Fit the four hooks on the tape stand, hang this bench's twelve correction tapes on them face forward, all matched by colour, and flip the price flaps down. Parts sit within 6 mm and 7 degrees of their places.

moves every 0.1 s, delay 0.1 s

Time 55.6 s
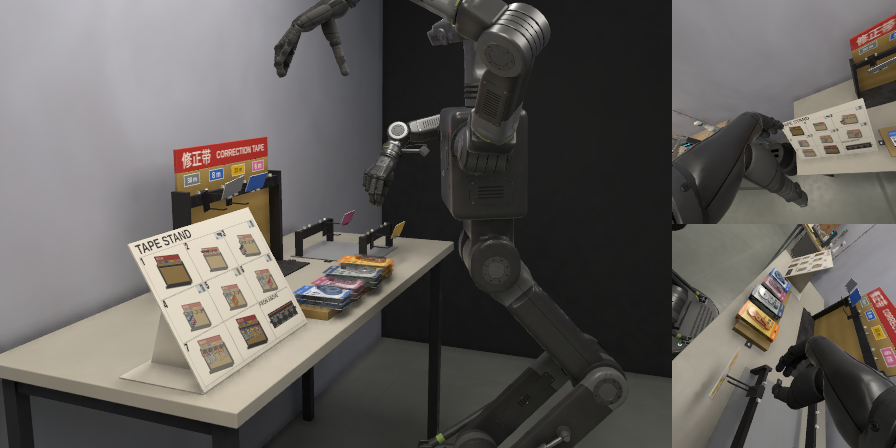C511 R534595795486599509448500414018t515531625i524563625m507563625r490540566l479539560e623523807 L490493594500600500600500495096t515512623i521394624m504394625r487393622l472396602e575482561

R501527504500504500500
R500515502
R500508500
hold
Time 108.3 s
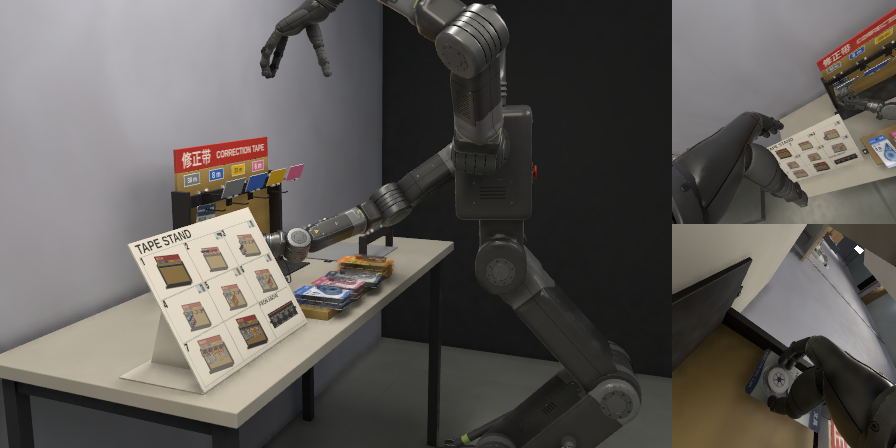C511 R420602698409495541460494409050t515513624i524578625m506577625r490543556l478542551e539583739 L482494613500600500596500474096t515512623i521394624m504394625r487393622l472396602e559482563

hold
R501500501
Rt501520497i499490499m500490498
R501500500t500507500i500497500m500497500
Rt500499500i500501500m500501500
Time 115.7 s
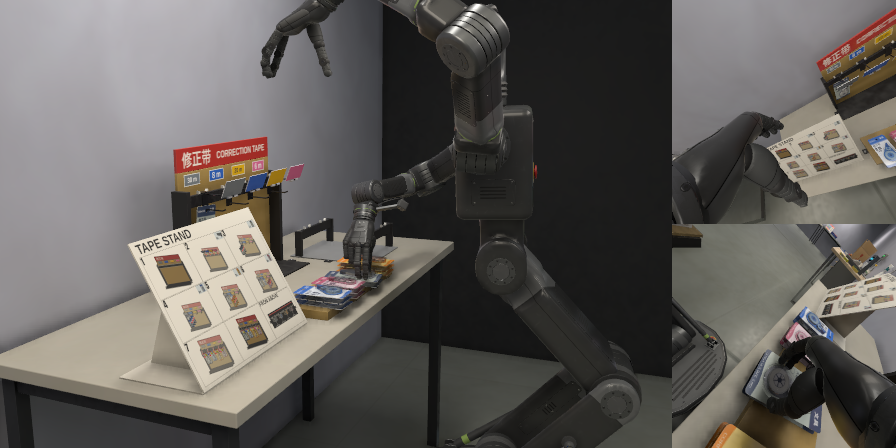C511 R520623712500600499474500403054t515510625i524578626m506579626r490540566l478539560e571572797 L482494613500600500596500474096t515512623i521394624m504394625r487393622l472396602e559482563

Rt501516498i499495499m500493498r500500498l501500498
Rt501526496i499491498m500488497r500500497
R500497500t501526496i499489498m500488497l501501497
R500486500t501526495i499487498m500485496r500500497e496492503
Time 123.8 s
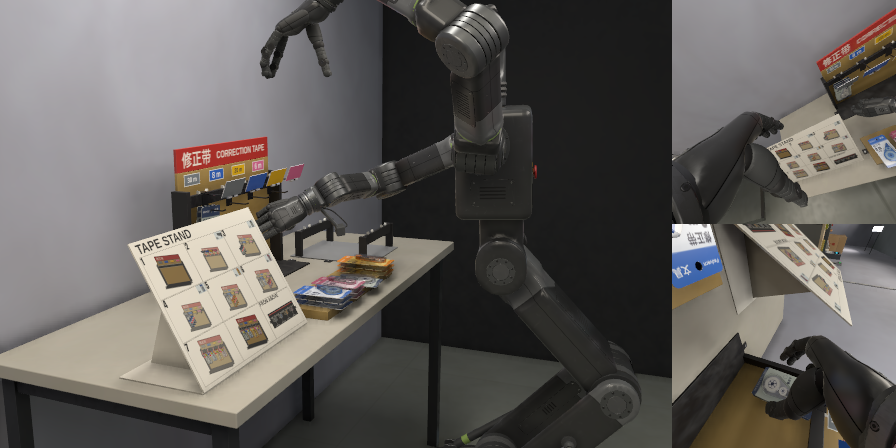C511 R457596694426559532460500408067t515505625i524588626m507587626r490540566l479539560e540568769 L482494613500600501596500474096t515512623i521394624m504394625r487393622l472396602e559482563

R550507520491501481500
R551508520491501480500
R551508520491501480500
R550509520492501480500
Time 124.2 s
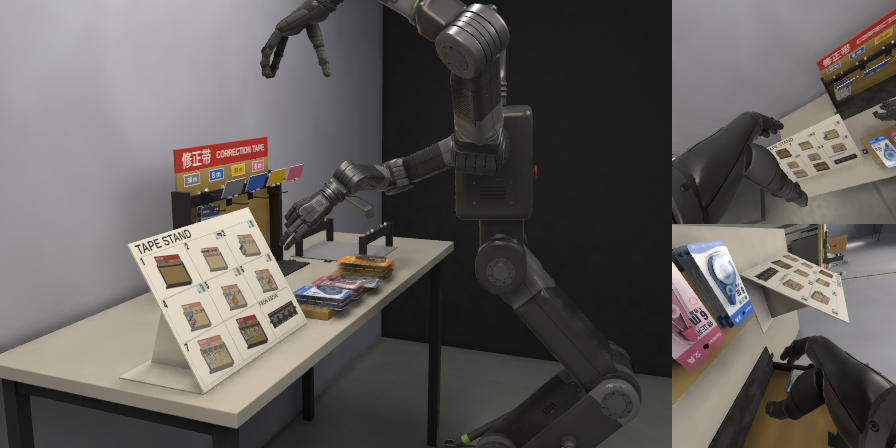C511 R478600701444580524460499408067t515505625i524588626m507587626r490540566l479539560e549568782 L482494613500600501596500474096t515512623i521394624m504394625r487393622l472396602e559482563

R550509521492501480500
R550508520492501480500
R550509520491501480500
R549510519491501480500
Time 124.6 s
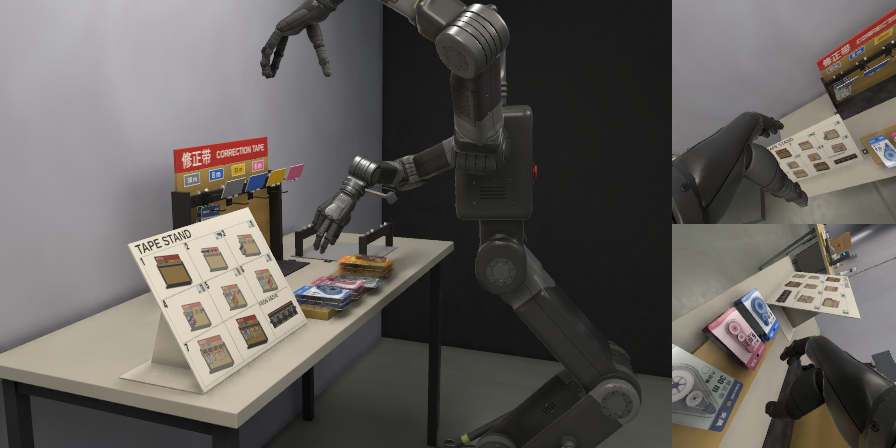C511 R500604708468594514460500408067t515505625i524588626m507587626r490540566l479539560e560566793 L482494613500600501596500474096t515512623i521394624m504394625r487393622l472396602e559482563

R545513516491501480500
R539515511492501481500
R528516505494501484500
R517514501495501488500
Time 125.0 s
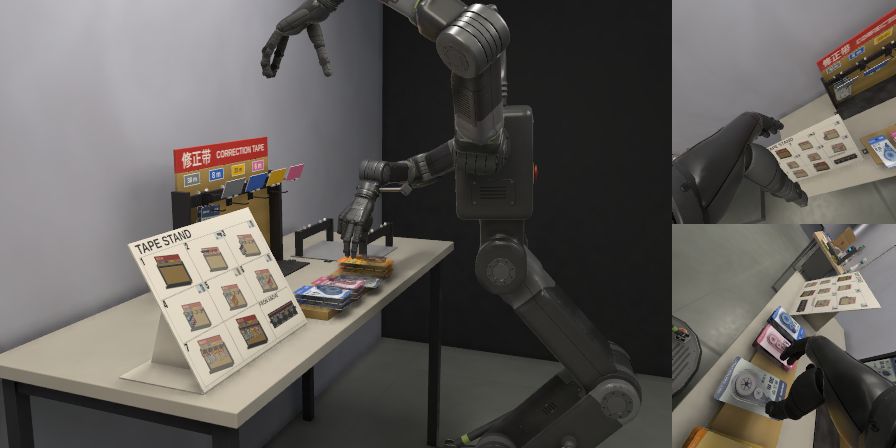C511 R517610712492600503460500408067t515505625i524588626m507587626r490540566l479539560e570566799 L482493613500600501596500474096t515512623i521394624m504394625r487393622l472396602e559482563

R509510499497500492500
R505505500498500496500
R502501500499500498500
hold
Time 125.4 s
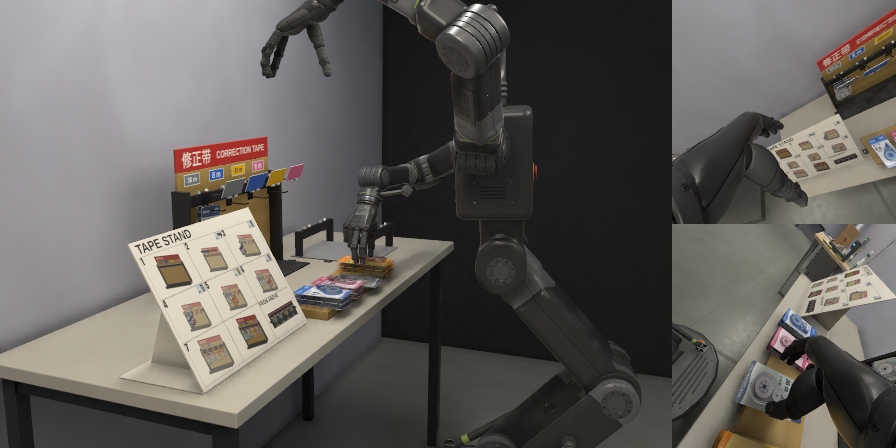C511 R520613712500600500460500408067t515505625i524588626m507587626r490540566l479539560e571567799 L482494613500600501596500474096t515512623i521394624m504394625r487393622l472396602e559482563

hold
R500500501
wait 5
R499500500
hold
hold
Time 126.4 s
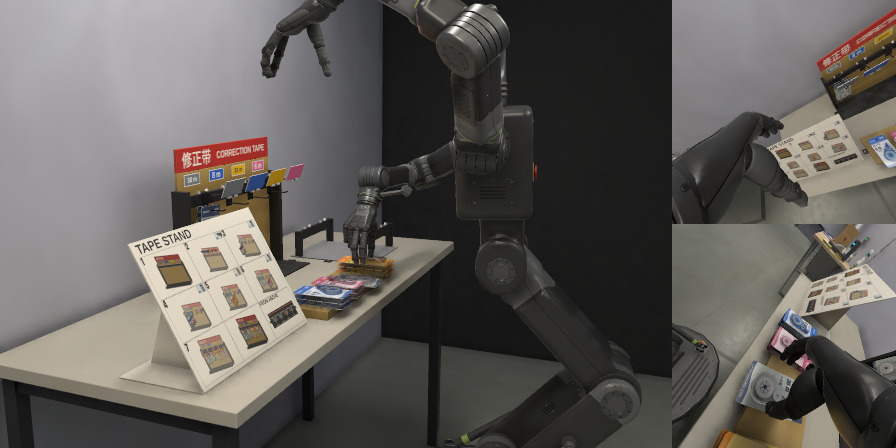C511 R520613712500600500460500409067t515505625i524588626m507587626r490540566l479539560e571567799 L482494613500600500596500474096t515512623i521394624m504394625r487393622l472396602e559482563

hold
R500506502500497500500
R500514503500494500500
R500523503500492500500
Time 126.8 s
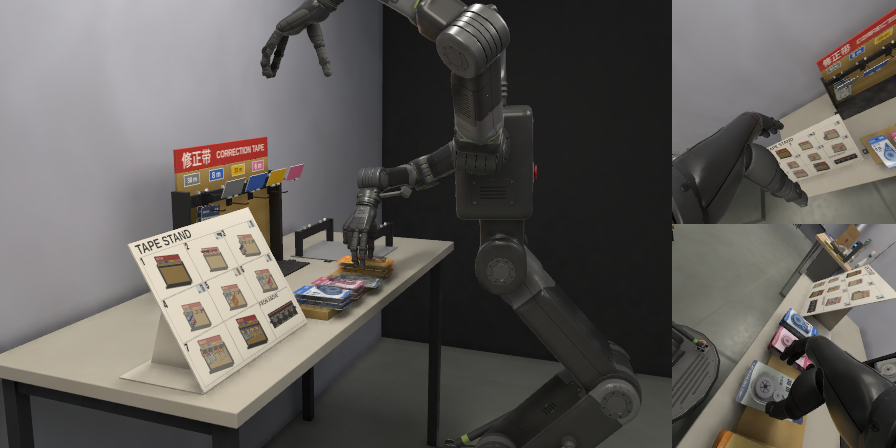C511 R520616712500600500463500407067t515505625i524588626m507587626r490540566l479539560e571568799 L482494613500600500596500474096t515512623i521394624m504394625r487393622l472396602e559482563

R500528503500492500500
R500526502
R500520501500498500500
R500510500
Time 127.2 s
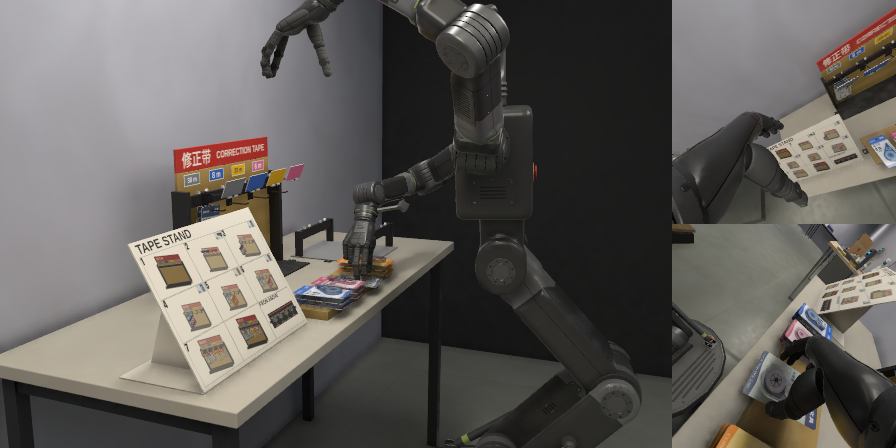C511 R520626713500600500470500405067t515505625i524588626m507587626r490540566l479539560e572572797 L482494613500600500596500474096t515512623i521394624m504394625r487393622l472396602e559482563

hold
R500500501
Rt500501500i500498500m500497500
Rt500504500i500496500m500495500
Ri500496500
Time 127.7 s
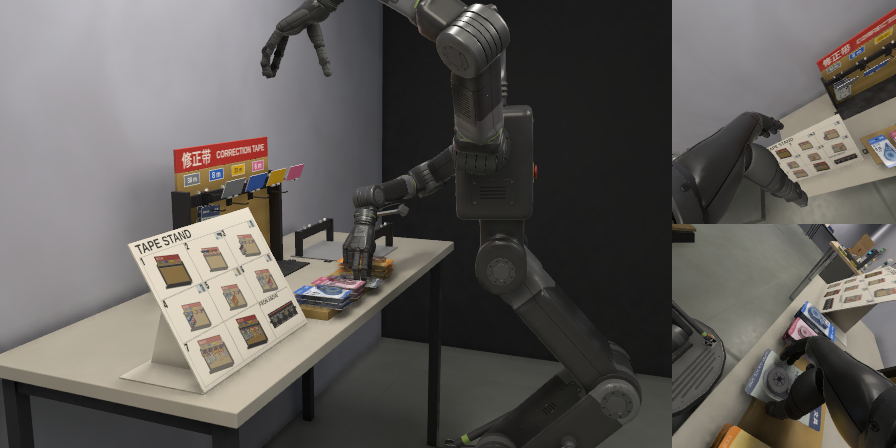C511 R520627713500600500470500404066t515506625i524587626m507587626r490540566l479539560e572572797 L482494613500600501596500474096t515512623i521394624m504394625r487393622l472396602e559482563

Ri500496500m500495500
Rt500503500i500496500m500495500
Rt500503500i500495500m500495500
Rt500504500i500495500m500495500
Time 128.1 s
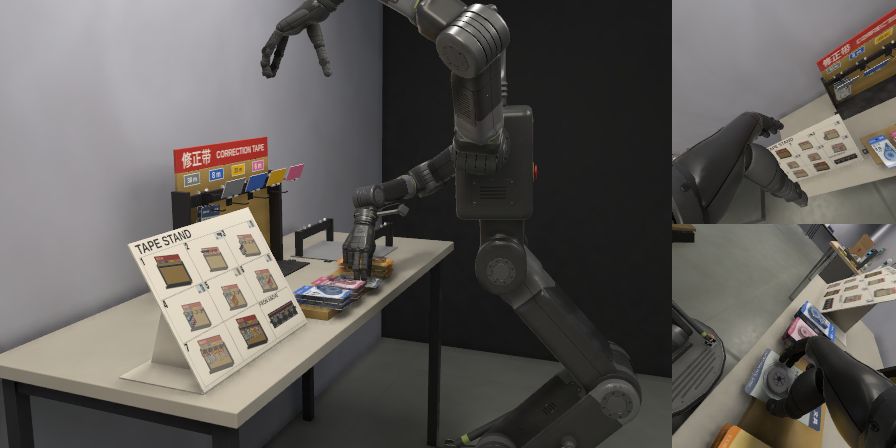C511 R519627713500600500470500405056t515510625i524582626m507581626r490540566l479539560e572572797 L482494613500600500596500474096t515512623i521394624m504394625r487393622l472396602e559482563

Rt500504500i500495500m500495500
Rt500499500i500500499m500495500
Rt500505499i500498499m500498499
Rt501516498i499494499m499494498r500501498l500500498
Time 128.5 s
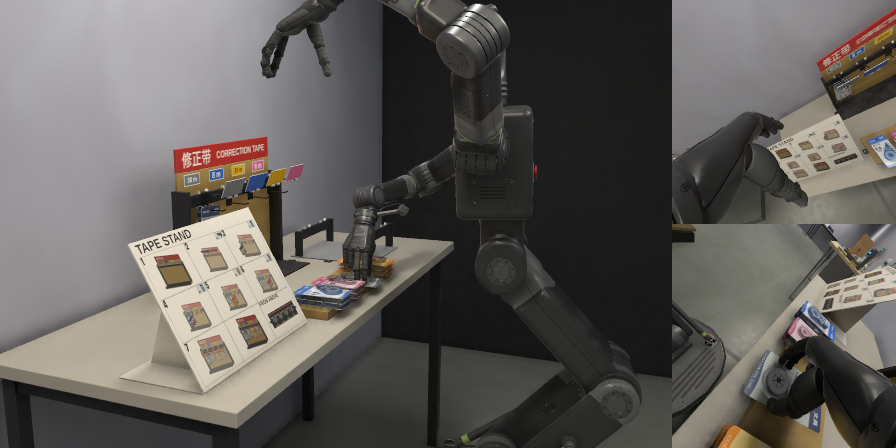C511 R520627713500600500470500405053t515509625i524579625m507577626r490540566l479539560e572572797 L482494613500600500596500474096t515512623i521394624m504394625r487393622l472396602e559482563

Rt502526496i499489499m499491497r500500497
R500497500t502525496i499488499m499489497l501500497
R500487500t501526496i499486498m500487497r500500497
R500475500i499485498r500500497l501501497e495487505
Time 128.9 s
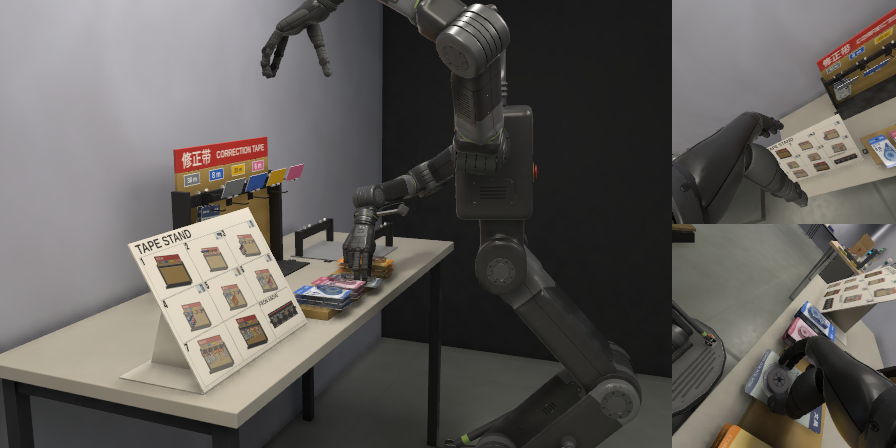C511 R520625713500600500470500404050t515513624i524578625m506577625r490540563l479539557e572572797 L482494613500600500596500474096t515512623i521394624m504394625r487393622l472396602e559482563

R499465501500500501500
R497460499500500502500r500500497l500500498
R488463495502500507500i498487498l500500498
R478470489504501512500
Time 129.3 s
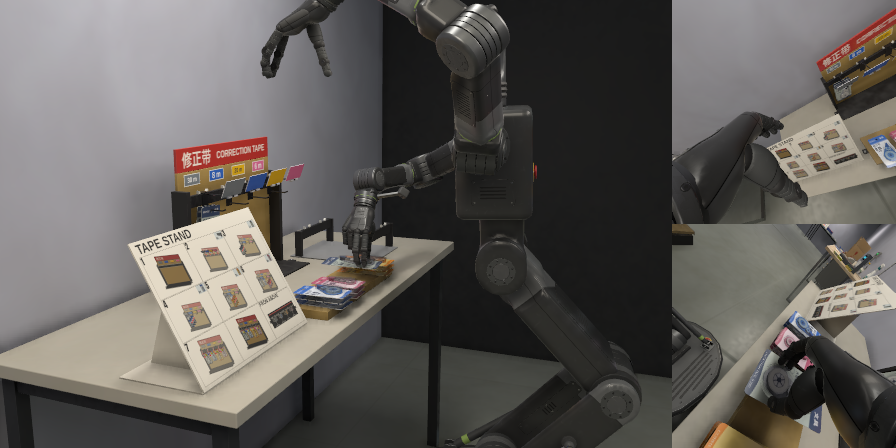C511 R517611712496600501470500405050t515512624i524577625m506576625r490540560l479540554e568565799 L482493613500600500596500474096t515512623i521394624m504394625r487393622l472396602e559482563

R470481485505502516500r500501497l500501498
R467489484506503518500
R467494485506502518500
R467495485506502519500r500501499l500501499
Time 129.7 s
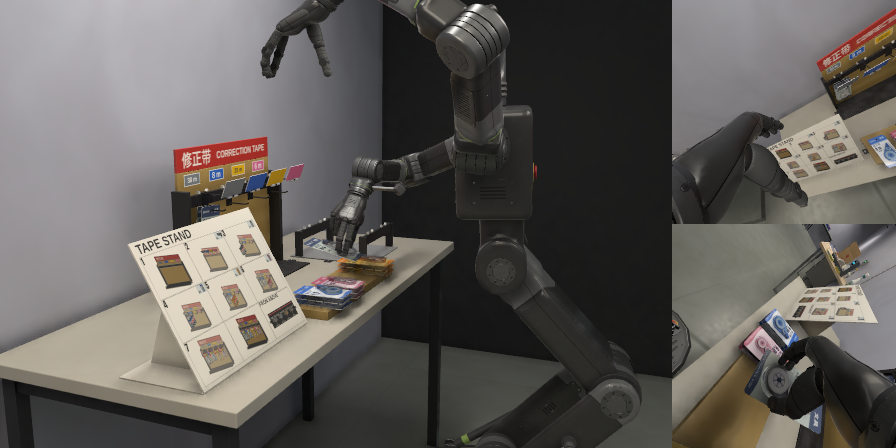C511 R504605706473596510467500405050t515512624i524577625m506576625r490541557l479540552e559566793 L482494613500600500596500474096t515512623i521394624m504394625r487393622l472396602e559482563

R467495485506502519500
R467495484505502519500
R467495484505502519500r499501499l500501499
R467495484506502519500
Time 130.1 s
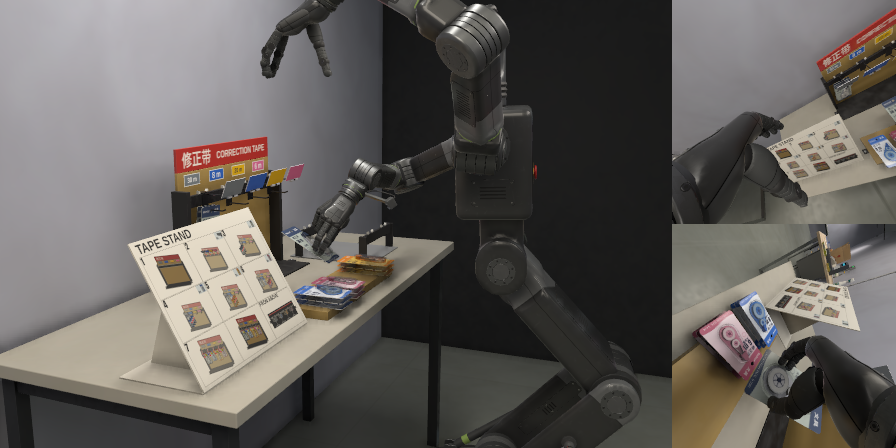C511 R489603700450584518465499406050t515512624i524577625m506576625r490542556l478542551e552570784 L482494613500600500596500474096t515512623i521394624m504394625r487393622l472396602e559482563

R467496485506502519500
R466496485506502519500
R467496485506502519500
R466496484506502519500
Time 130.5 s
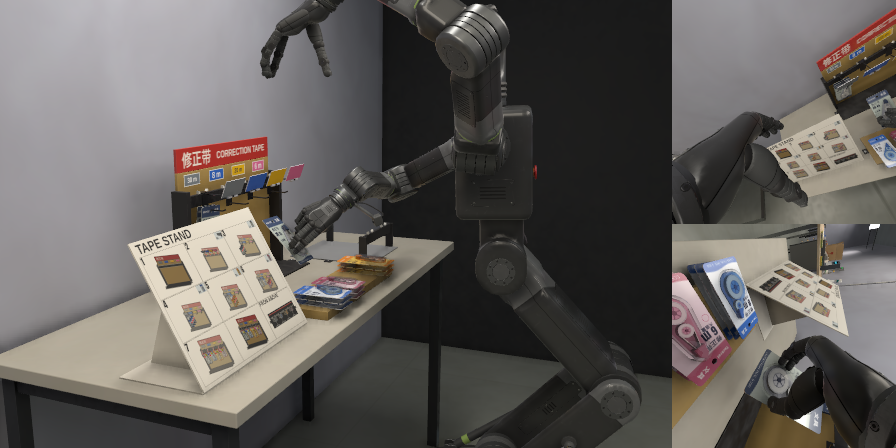C511 R474600693430567527462498407050t515512624i524577625m506576625r490542556l478542551e547574774 L482494613500600500596500474096t515512623i521394624m504394625r487393622l472396602e559482563

R466497485506502519500
R466497485506502520500e491510473
R466498487506502519500
R464499490506502519500
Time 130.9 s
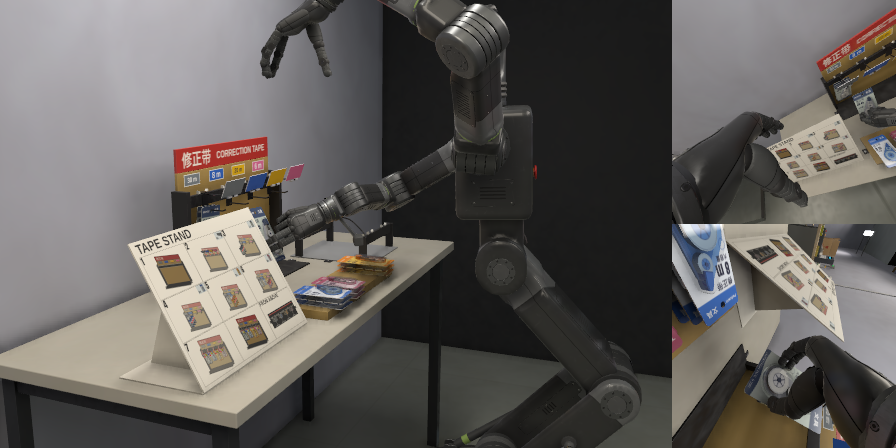C511 R459598687417544534460495408050t515512624i524577625m506576625r490542556l478542551e543578763 L482494613500600500596500474096t515512623i521394624m504394625r487393622l472396602e559482563

R462503497506502519500
R462507503506501518500
R468509508506501514500
R477508509504500510500
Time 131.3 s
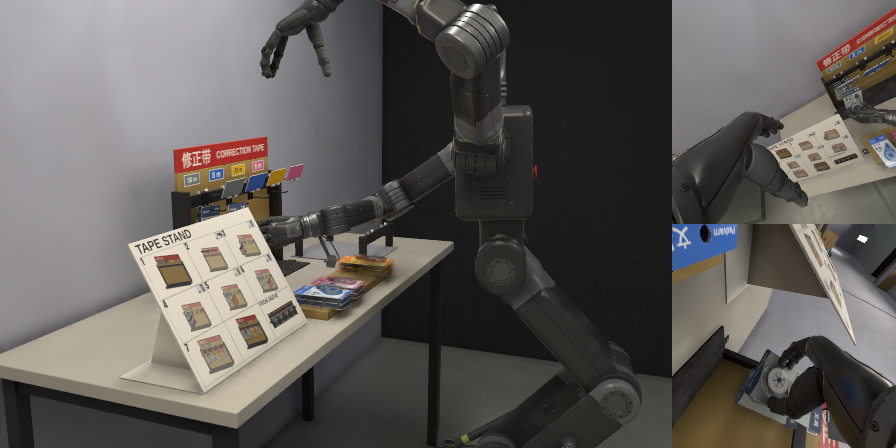C511 R444599687410520539459493409050t515512624i524577625m506576625r490542556l478542551e542583754 L482494613500600500596500474096t515512623i521394624m504394625r487393622l472396602e559482563

R487505507503500506500
R494503505
hold
R500500502500500501500
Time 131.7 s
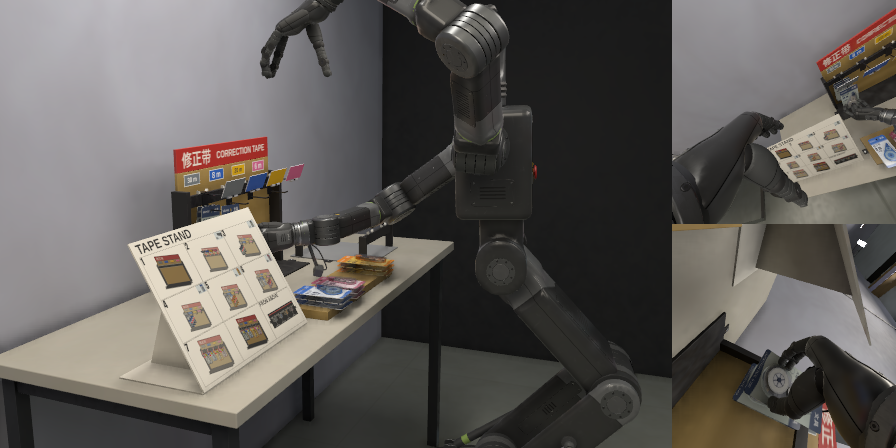C511 R440600689409514540459494409050t515512624i524577625m506576625r490542556l478542551e543584752 L482494613500600500596500474096t515512623i521394624m504394625r487393622l472396602e559482563

hold
hold
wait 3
R495499502500499499500
R489499504500499498500
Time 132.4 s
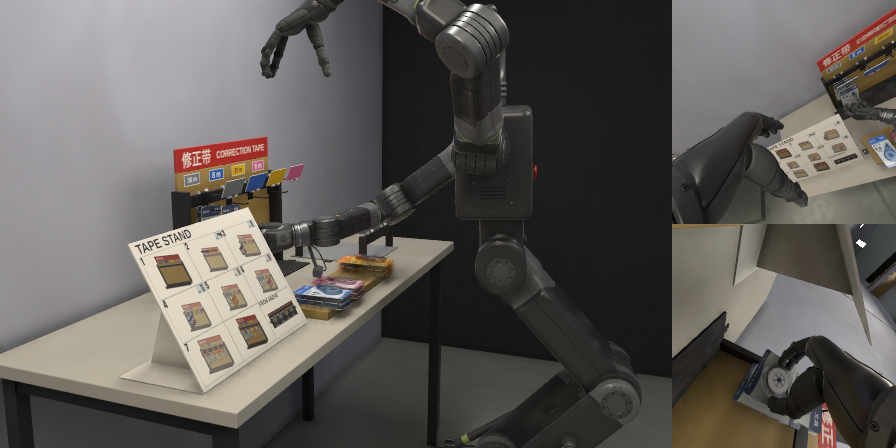C511 R440601689409514539459494409050t515512624i524577625m506576625r490542556l478542551e543584752 L482494613500600500596500474096t515512623i521394624m504394625r487393622l472396602e559482563

R487499506
R489501505501500502500
R490502505502500504500e498500494
R490503505502500505500e499501493
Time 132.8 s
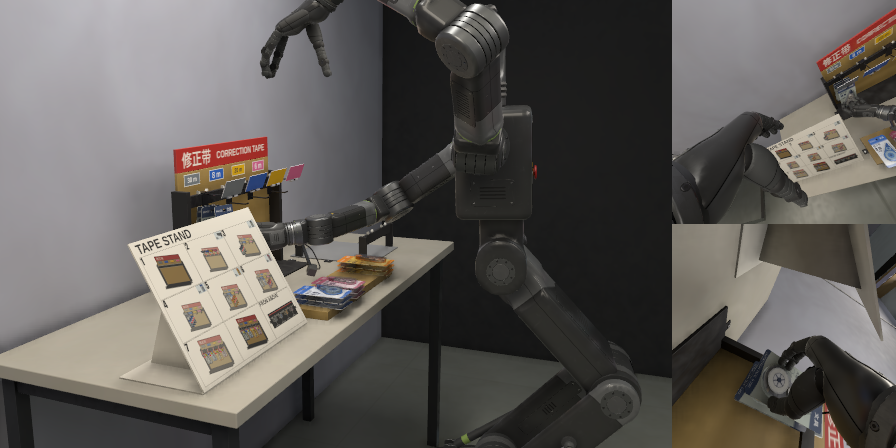C511 R434601691409513539460494409050t515512624i524577625m506576625r490542556l478542551e541583750 L482494613500600500596500474096t515512623i521394624m504394625r487393622l472396602e559482563

R486502507503500507500
R484503508503501509500
R486502507503501508500
R491501505503500506500
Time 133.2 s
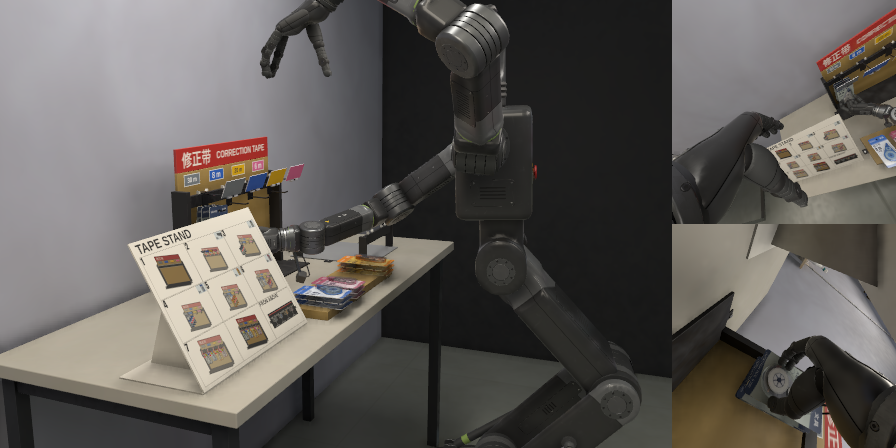C511 R428602694409502540460494409050t515512624i524577625m506576625r490542556l478542551e541584745 L482494613500600500596500474096t515512623i521394624m504394625r487393622l472396602e559482563

R495500504
R498499503501500502500
hold
hold
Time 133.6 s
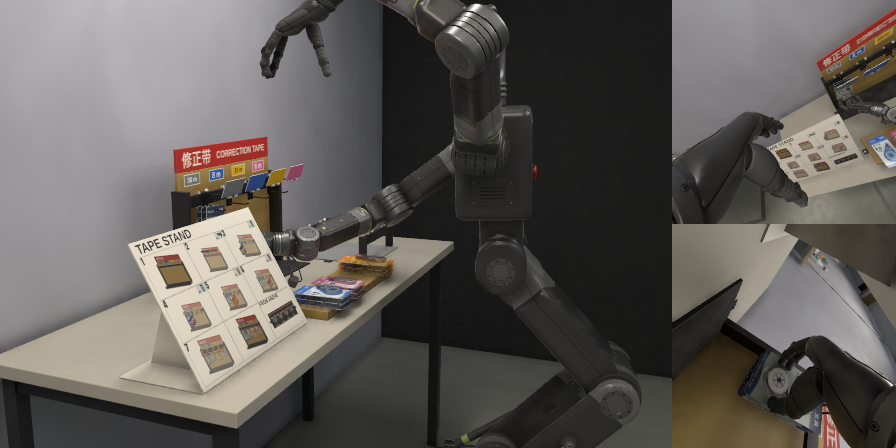C511 R426602695408497540460495409050t515512624i524577625m506576625r490542556l478542551e540584744 L482494613500600500596500474096t515512623i521394624m504394625r487393622l472396602e559482563

R501499500
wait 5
R501498501
hold
hold
R501499501
hold
hold
R501500501
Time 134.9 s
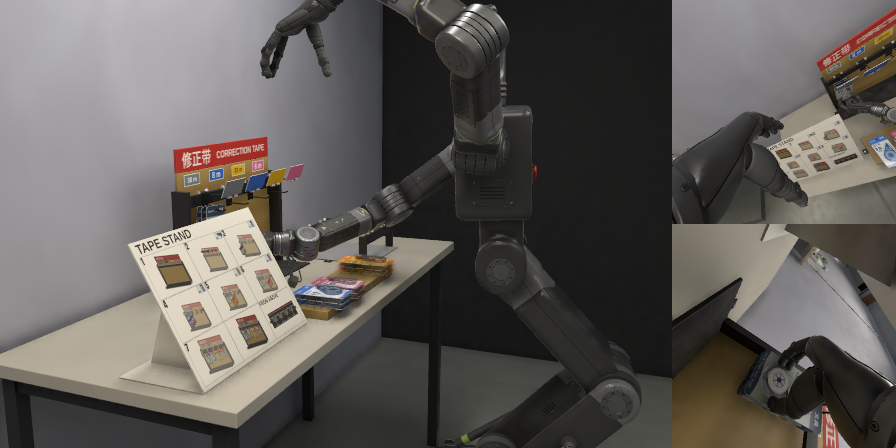C511 R426602695409497540460495409050t515512624i524577625m506576625r490542556l478542551e541584744 L482494613500600500596500474096t515512623i521394624m504394625r487393622l472396602e559482563

Rt500513499i499493499m500494499
Rt501500500i500499500m500499500
R501499500t500499500i500501500m500501500
Rt500499500i500502500m500502500
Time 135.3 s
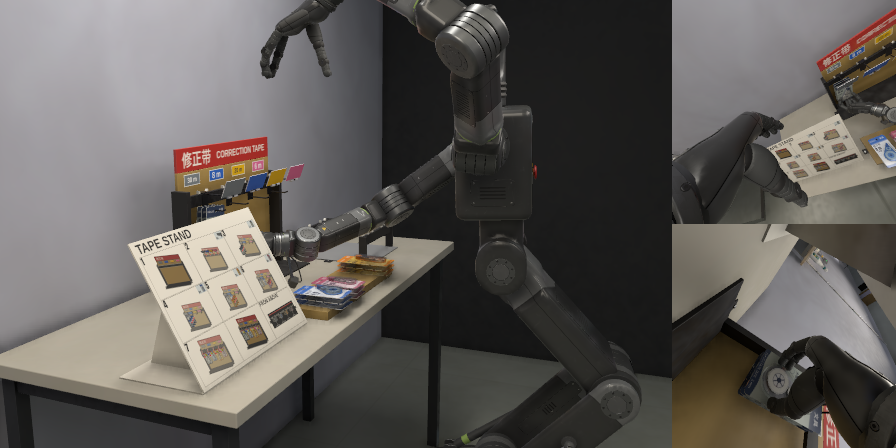C511 R426602695409497540460495409053t515510625i524578625m506577626r490542556l478542551e541584744 L482494613500600500596500474096t515512623i521394624m504394625r487393622l472396602e559482563

Rt500499500i500503500m500503500
Rt500498500i500503500m500503500
Rt500495500i500507500m500508500r500500503l500498503
Rt500497500r500499503l500499503
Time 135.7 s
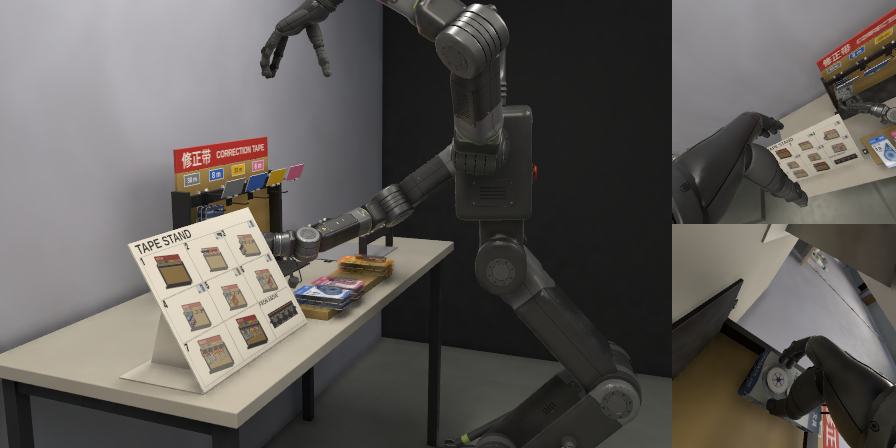C511 R426602695409497540460495409059t515508625i524582625m506581626r490542556l478542551e541584744 L482494613500600500596500474096t515512623i521394624m504394625r487393622l472396602e559482563

Rt500499500i500504500r500498507l500499503
Rl501499505
R504498500499500498500t500499500i500502500m500502500
R510496497498500494500t500499500r500500502l501499504
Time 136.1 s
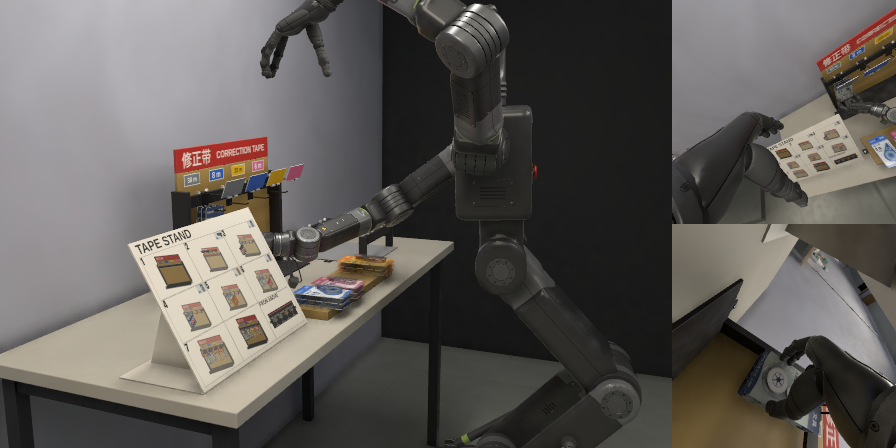C511 R427602695408498540460495409065t515506625i524586625m506587626r490540563l478540557e541584745 L482494613500600500596500474096t515512623i521394624m504394625r487393622l472396602e559482563

R516491494496500489500r500500502l501499503
R522486492495500485500l500500501
R525482490495500482500r500500502l500500501
R526482489494499481500e488474520
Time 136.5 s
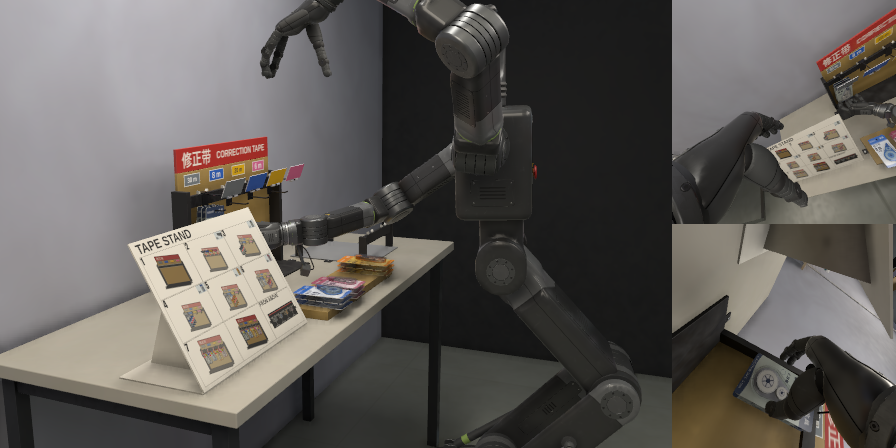C511 R435598691410518540459497409067t515506625i524588625m506588626r490540565l478539559e540581752 L482494613500600500596500474096t515512623i521394624m504394625r487393622l472396602e559482563

R527483489494499480500t500504500i500496500m500496500
R529486489493500480500t500505500i500497500m500497500
R532490488493500480500t500501500i500499500m500499500
R533494488492500480500t500502500i500499500m500499500
